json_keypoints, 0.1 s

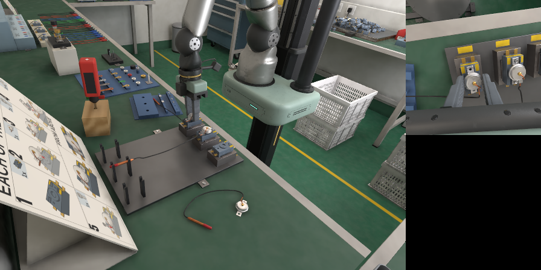R 375 72 69, -2 16 -99, 5 99 16, 30. Base. Camera 772 632 503, -50 -63 -60, -82 57 8
{"arm": {"points": [377.5, 53.1, 187.2, 373.4, 47.6, 64.8, 376.1, 96.4, 72.6]}, "base": [0.0, 0.0, 0.000]}

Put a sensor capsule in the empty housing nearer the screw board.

{"arm": {"points": [377.4, 53.1, 186.9, 373.6, 52.3, 65.3, 375.7, 91.9, 71.5]}}
